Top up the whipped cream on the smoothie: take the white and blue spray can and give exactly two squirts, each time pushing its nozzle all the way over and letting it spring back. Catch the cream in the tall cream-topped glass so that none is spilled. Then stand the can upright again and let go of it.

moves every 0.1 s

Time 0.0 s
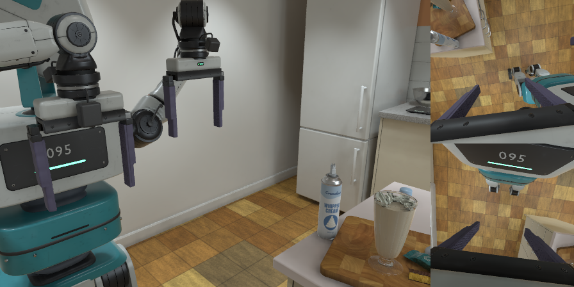C517 R444566385500600500576500565128e386511340 L486555452500600500424500435128e481511524

hold
R503501501502502499500 L504501500500497500500
R506502503506505498500 L511502501500492500500
R510503505509508497500 L517502501500487500500
R513503506511510496500 L520503501500484500500
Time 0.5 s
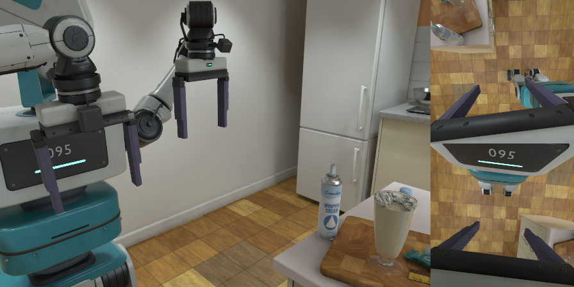C517 R447567387504599510582491557128e385514338 L492556453500600500434500425128e482511524

R513503506512512496500 L522504502500482500500
R513503506513512495500 L523504502500482500500
R514503506513511495500 L523503501500482499500e497495497
R514503506513511496500 L523503501500481499500e495493496
R514504507513512496500 L523503502500482499500
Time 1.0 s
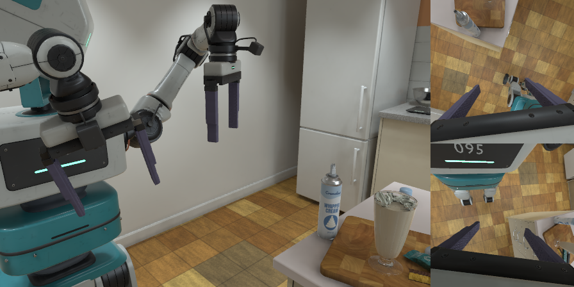C517 R455568391517593531590473533128e382521331 L504558454500600500465500406128e481510523

R515503506513512495500 L524504502500482500500
R515502506512511495500 L524504502500482500500
R514502506512511495500 L523504501501482499500
R514502505513512495500e489511491 L523503501500482499500
R515502505513512495500 L523503502500482499500
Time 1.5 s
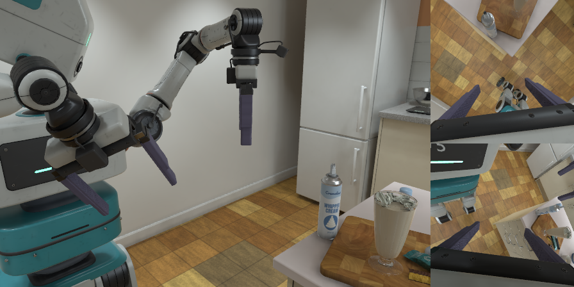C517 R463570394534581547591460504128e377528326 L517560454500600500499500400128e482507520

R515502505513511495500 L523503502500482500500e500492491
R515502504513511496500 L523504501500482500500
R515502504513512496500 L523504501500482499500
R515502504512512495500 L523503502500482499500
R515501504512511495500 L523503503500482499500e512504494
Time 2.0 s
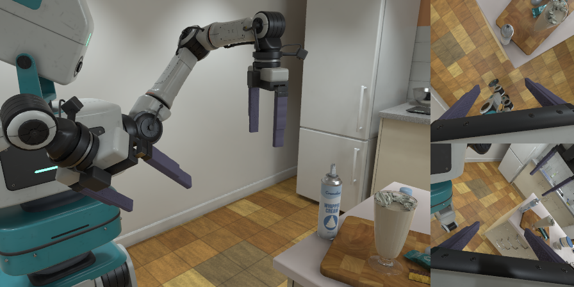C517 R472571396552565555585455473128e372535322 L530562456500600500534500406128e484504514

R515501503513512495500 L523504502500482499500e514505494
R515502504513512495500 L523505501500482500500
R514502503512511495500 L523504501500482500500
R514501502512511496500 L523503501500482499500
R515501502513512496500 L523503502500482499500
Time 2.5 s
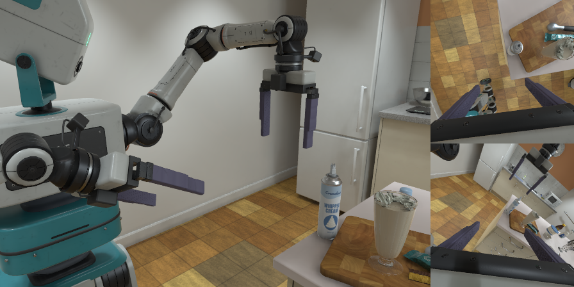C517 R480572398569546555572458445128e370537321 L543564456500600500564500424128e490504509

R514501503512511495500e501471510 L521503502500483500500
R510501507510508496500 L518503501500486500500
R507501509509505498500 L516503501500488499500e509505496
R509500502509508498500 L517503502500487499500e511507497
R514499496511512496500 L520503502500484500500
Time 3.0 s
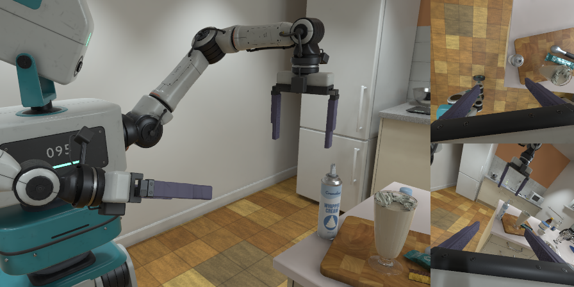C517 R486572400581531550559467426128e375510336 L553565457500600500583500445128e495505504

R516500495512513495500 L522503501500483500500
R515501498512513495500 L523504500500482499500
R514501500512512495500 L523504501500482499500
R514502501512512495500e527507511 L524504503500482499500
R514502500512512496500e527510509 L523504501500482499500
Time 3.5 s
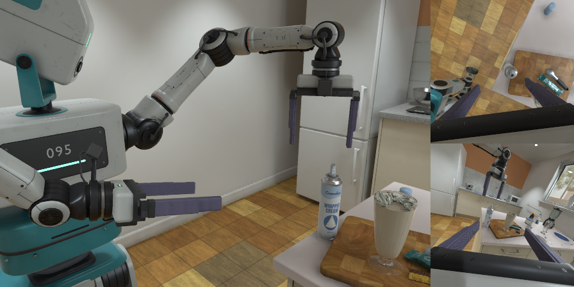C517 R494573400593513535537482409128e389508346 L566568458500600500597500477128e501506496

R513502500512511496500e525513506 L522505501500483500500
R511501500511509496500e523515504 L519509501500485500500
R509502500509508496500 L516517501500488499500
R507501500508507497500 L512521501500491499500
R506501501506506498500 L506522501
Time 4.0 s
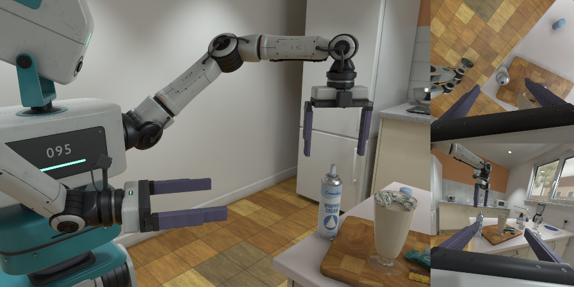C517 R499574399598502521521498402128e401515348 L575576459500600500600500500128e506510489

R505500501504504498500 L502517500
hold
hold
R499500500500500500500
L500500500500499500500
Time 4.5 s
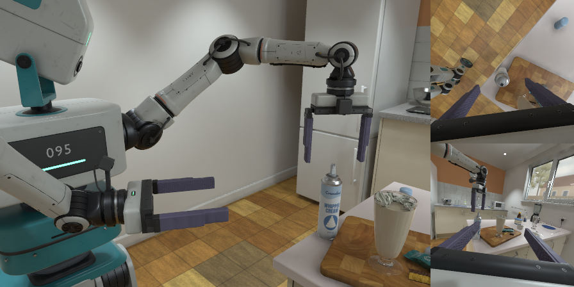C517 R500574400598500518518500402128e403517348 L575579459500600500600500500128e507511490

hold
L500500500500500500500
L500504500
L499513500
L499521500
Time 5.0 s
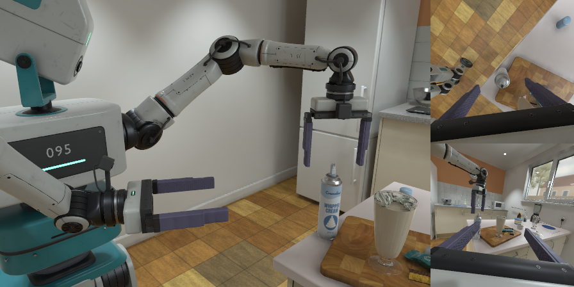C517 R500574400598500518518500402128e403517348 L575583459500600500600500501128e507512491

L500526500
L499529499
L499529499
L500525500
L500521500
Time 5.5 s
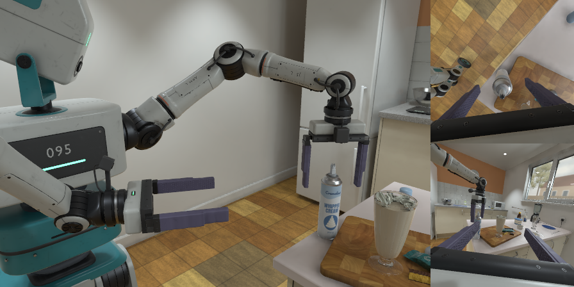C517 R500574400598500518518500402128e403517348 L575597458500600500600500501128e509516493

L499517500
L499513500
L499509500
hold
hold
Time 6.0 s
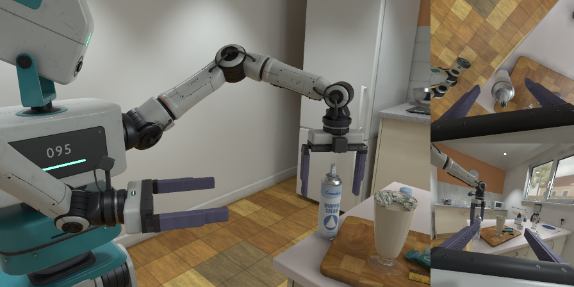C517 R500574400598500518518500402128e403517348 L574603458500600500600500501128e510517493

L501500500500500500460
L501500500500500500460
L500500499500500500460
hold
L500499500500500500460
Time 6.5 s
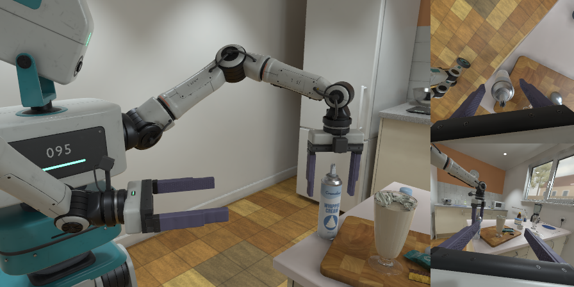C517 R500574400598500518518500402128e403517348 L574603458500600500600500501087e511518493

L500500500500500500460
L500500500500500500460
L500500500500500500460
L500500500500500500490
L500500500500500500490
L500500500500500500490
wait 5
L500488500
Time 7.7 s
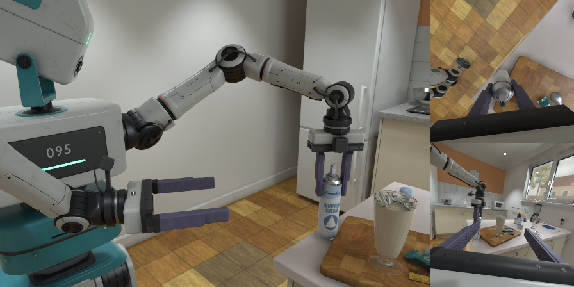C517 R500574400598500518518500402128e403517348 L575603458500600500600500501053e511518493

L499475500
L496463495
L490459490500499500500
L480466480500498500500
L469479471500497500500
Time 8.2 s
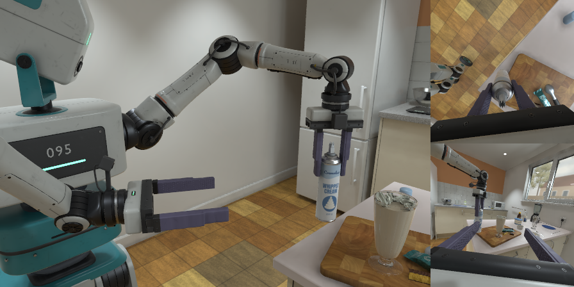C517 R500574400598500518518500402128e403517348 L570586453500600500600500502053e506510492

L463487465500497500500e490491504
L461491464500497500500e495497505
L462493464500497501500e498499502
R502500500 L462492463499497501500e500499498
R508500501 L462493464499497501500e500498495
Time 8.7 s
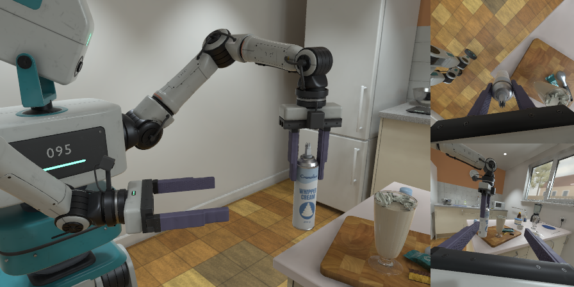C517 R500574400598500518518500402128e404517348 L549581434500600501600500508053e503507492

R516500503 L462493464499497500500e502500492
R525500505 L462493464500497500500e505502489
R529500506 L463493465500497501500e506501485
R529500505e512514502 L465493467499497501500e507503485
R528500505e510517498 L468494470499497501500e506503484
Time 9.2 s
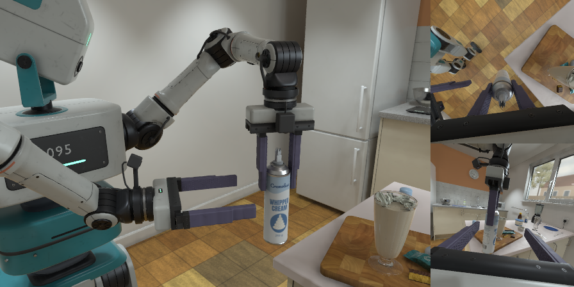C517 R514574402598500518518500402128e409522351 L528577414500600501599500514053e505507485

R524500504e510513502 L473495474e505503484
R520500504e508512501 L478495478499498500500e506504485
R515500503e506513498 L482496483499498500500e506505488
R511500502e504511498 L486497487e502502490
R506499502 L493498493
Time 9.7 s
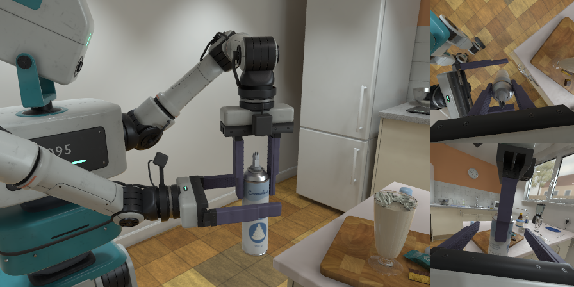C517 R524574404598500518518500402128e413529351 L517575403500600500598500517053e507508478

hold
L500499501
hold
R500500499500500500460
R500500499500500500460
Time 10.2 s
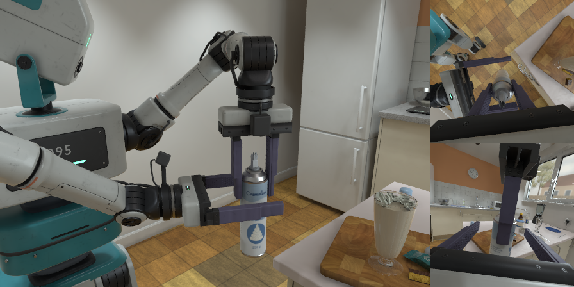C517 R525574404598500518518500402128e414529351 L516575403500600500598500517053e507508477

R500500500500500500460
hold
hold
R499500500500500500460
R499500500500500500460
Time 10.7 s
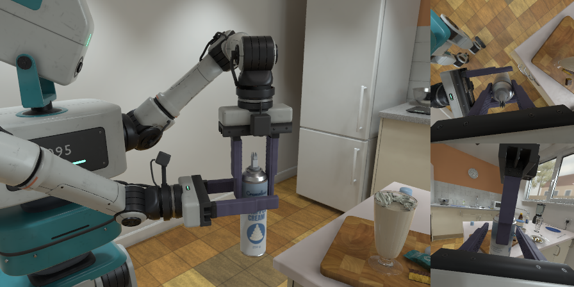C517 R525574404598500518518500402067e414529351 L516575403500600500598500517053e507508477

R500500500500500500460
R500500500500500500490
R500500500500500500490
R500500500500500500490
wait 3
L499499500
hold
hold
L499500500500499500539
hold
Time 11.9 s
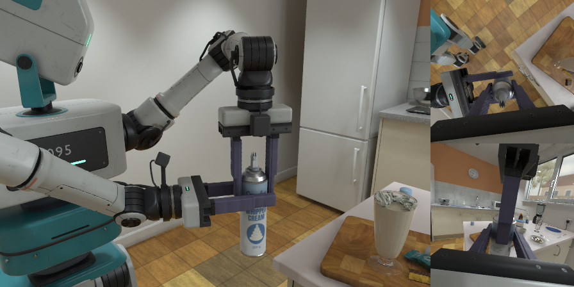C517 R524574404598500519519500402053e413529351 L516575403500600500598500518053e507508477

L500500499500500500500
L500499500
hold
hold
hold
hold
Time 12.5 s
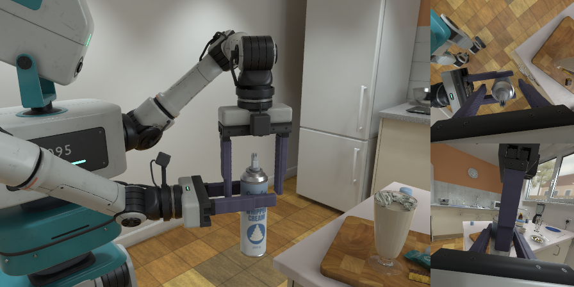C517 R525574404598500518518500402053e414529351 L516575403500600500598500518092e507508477

L500492500
L500477500
L500463499
L499455500
L501452500501501500500
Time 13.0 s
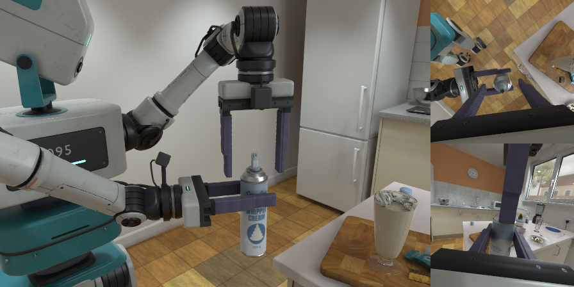C517 R525574404598500518518500402053e414529351 L516560403500600500598500518092e503504476

L504452501501503499500
L509465503502507497500e494493489
L515488506504513495500
L520506507505516495536
L522512507505516494500
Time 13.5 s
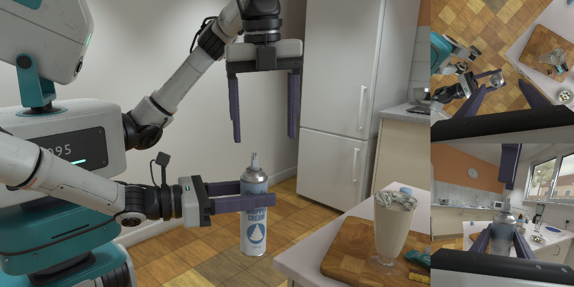C517 R525574404598500518518500402053e414529351 L523547405506600504600494500092e501501472

L521512507505516494500
L520511507505517494500
L521511507505517494500
L521511506505516494500
R500499500503500500500 L521511506505516494500
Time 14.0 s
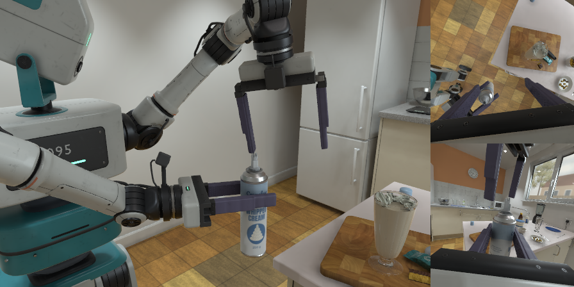C517 R525574404598500518518500402053e414529351 L534554408519598510593485467128e503504473

R500499500508500501500 L521511506505517494500
R500499500515500503500 L521511506504517494500
R500499500521500504500 L521511506504516495500
R500499500527500505500 L521510506505516494500e507509508
R500500500534500506500 L520510506505516494500e508510509
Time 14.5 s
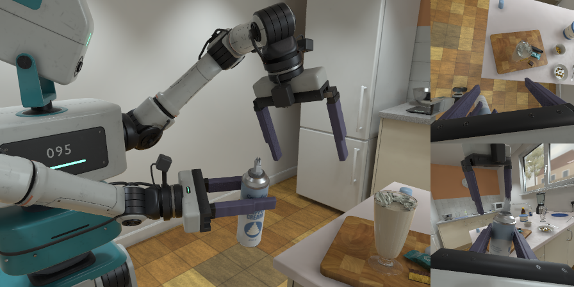C517 R525574404598500518517533407053e412537345 L546560412533594510576480438128e507508477

R500500500538500506500 L520510505504516494500
R499499500539500507500 L521511505505517494500
R499499500539500507500e494531489 L521511505505517494500
R500499500539500507500 L520510505505516495500
R500499500538500507500 L520510505504516495500
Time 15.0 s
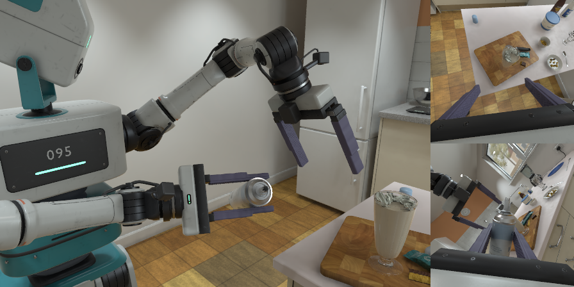C517 R525574404598500518508589456053e409556338 L558566415545589506550480416128e510514484

R500499500538500507500 L520510505504516494500
R499500501539500507500 L520510505505516494500
R500500501539500507500e495536502 L520510504505516494500
R500499500539500506500 L520511504504517494500
R500499500539500506500 L520511505504517494500
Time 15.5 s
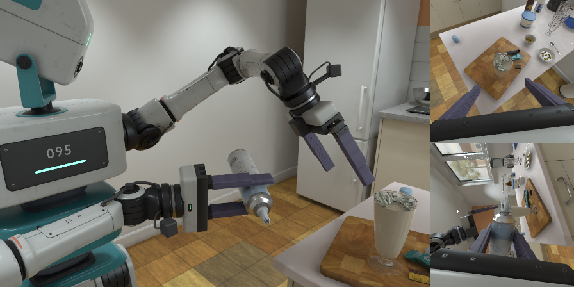C517 R525574404598500518495596529053e406576338 L569572417556583497518484403128e512520492

R499500500538500507500e495533509 L520510505505516494500
R499499501538500507500 L519510504505516495500
R500499501539500507500 L519511504505516495500
R500499501539500507500e497529515 L519510504504516494500
R500499500535500506500 L517509504504514494500
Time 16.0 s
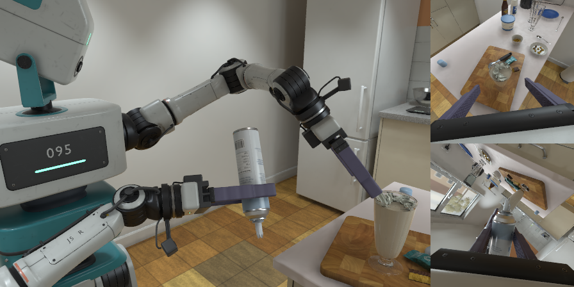C517 R525574404598500518484548586053e403594344 L580578420561578485486493401128e514528500

R500499501529500505500 L514508503504513495500
R500499501523500504500 L512506502503511496500
R499500500517500503500 L511505503502509497500
R499500500511500502500 L508504502501506498500
hold
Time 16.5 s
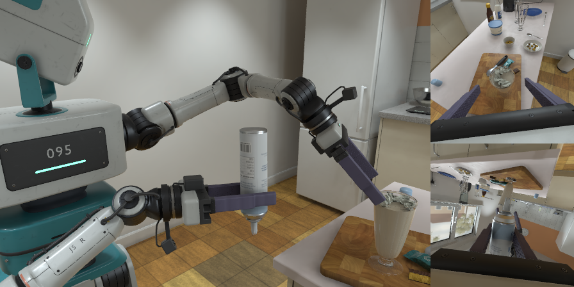C517 R525574404598500518482509598053e402603351 L587581421563575477466500406128e514534505

hold
hold
hold
R500499500 L505506498
L511513496e504501493
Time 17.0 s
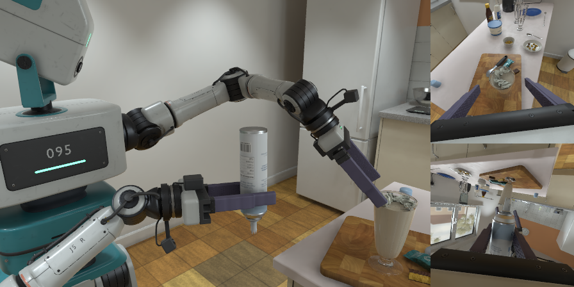C517 R524574404598500518482509598053e402603351 L588583420563574477466500406128e514534504

L515518494e506502489
L518521493
L520524493
L520524493
L518523493
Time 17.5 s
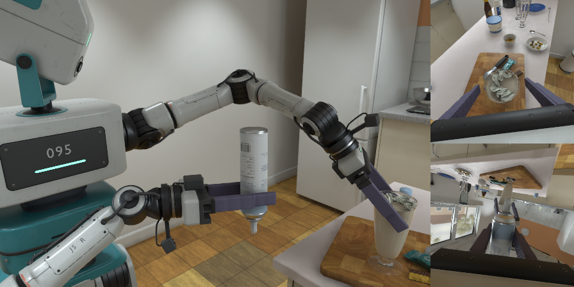C517 R525574404598500518482509598053e402603351 L599596416563575478467500406128e517534496

L516520493
L514516495
L512513496
L509511496
R500499500 L507508497
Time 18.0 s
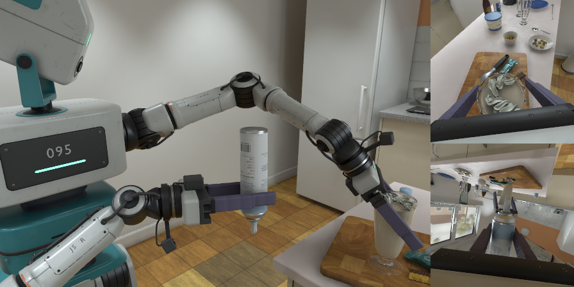C517 R525574404598500518482509598053e402603351 L606604414563575477466500406128e520535488

L504504499
hold
hold
L500499500500500500460
L500499500500500500460
L499500500500500500460
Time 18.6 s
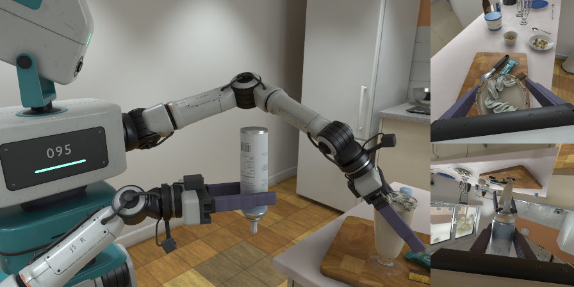C517 R525574404598500518482509598053e402603351 L606604414563574477466500406127e520536487

L499500500
L500500500500500500460
L500499500500500500460
L500500500500500500460
L500500500500500500460
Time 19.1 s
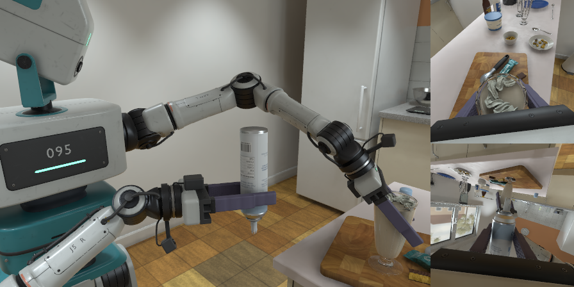C517 R525574404598500518482509598053e402603351 L606604414563574477466500406084e520536487

L500500500500500500460
L500500500500500500490
L500500500500500500490
L500500500500500500490
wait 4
R502497498500499500500 L499495500
R503494495 L498490499500501500500
R504492492500498500500 L493486496500503500500
